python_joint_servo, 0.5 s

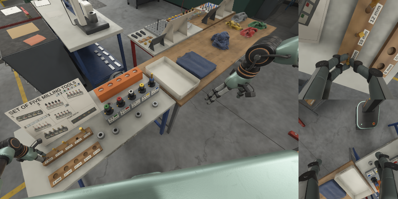R joints -17 117 123 -77 61 123, 394 -395 421, 0 0 -100, 0 100 0, 126, tips 0 -75 146, 12 74 147, -12 74 147. L joints 3 43 55 47 -67 27, 363 594 65, 1 0 -100, -63 -78 -1, 0, tips 0 9 145, 12 -9 147, -12 -2 145. Torso joints 924. Base. Camera 124 -11 875, 56 -9 -82, -16 -99 0
right.servo_j([-0.304, 2.036, 2.138, -1.339, 1.067, 2.150])
right.gripper.move(0.126)
right.move_thumb(0.000, -0.075, 0.146)
right.move_index(0.012, 0.074, 0.147)
right.move_middle(-0.012, 0.074, 0.147)
left.servo_j([0.048, 0.743, 0.964, 0.818, -1.174, 0.465])
left.gripper.move(0.000)
left.move_thumb(0.000, 0.009, 0.145)
left.move_index(0.012, -0.009, 0.147)
left.move_middle(-0.012, -0.002, 0.145)
torso.move(0.924)
base.move(0.000, 0.000, 0.000)

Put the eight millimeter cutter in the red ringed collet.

right.servo_j([-0.304, 2.036, 2.137, -1.339, 1.066, 2.150])
left.servo_j([-0.073, 0.872, 1.240, 0.916, -1.282, 0.635])
left.move_thumb(0.000, 0.006, 0.143)
left.move_index(0.012, -0.003, 0.144)
